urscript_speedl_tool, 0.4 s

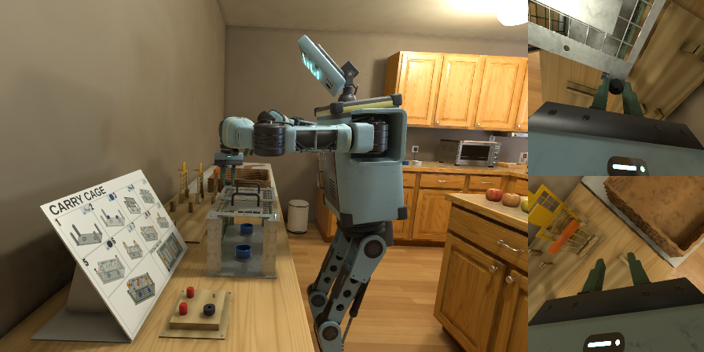R -77 151 1535, -42 87 27, 56 1 83, 40. L -136 232 1131, 0 100 0, -99 0 -16, 24. Base. Camera 1270, 1 17 98, 100 -5 0

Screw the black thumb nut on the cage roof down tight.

speedl(in_tool([0.000, 0.000, 0.000, 0.00, 0.00, 0.00]), a=5) # right
rq_move(161) # right
speedl(in_tool([0.002, 0.000, 0.000, 0.01, 0.00, 1.77]), a=5) # left
rq_move(254) # left
set_base([0.000, 0.000, 0.000])
